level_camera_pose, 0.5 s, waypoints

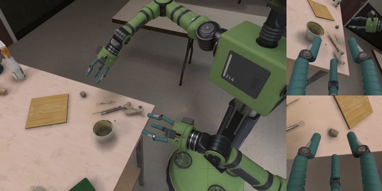R -245 678 734, -61 69 -39, -69 -71 -17, 52. L 14 603 410, -84 19 50, 8 -88 46, 52. Camera 1763, -1 74 67, 100 2 0
R439670434439569461431429483052 L503651352416519550508412546052

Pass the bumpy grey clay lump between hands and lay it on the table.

R428685434441572464438431463052 L497652360414526544489407534052
